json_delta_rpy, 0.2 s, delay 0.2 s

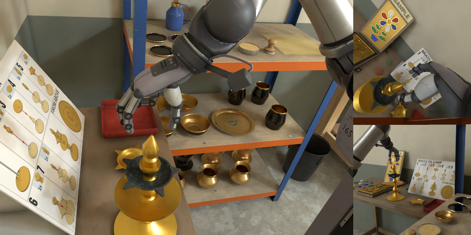R 534 38 295, 1 1 -100, 99 11 1, 55, tips 13 5 104, 20 74 105, 5 73 105, -9 34 56. Base. Camera 549 392 578, -12 -79 -60, -99 7 10

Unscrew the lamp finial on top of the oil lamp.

{"arm": {"position": {"x": 0.4, "y": 0.0, "z": -1.5}, "rotation": {"roll": -0.1, "pitch": -0.3, "yaw": -23.7}}}
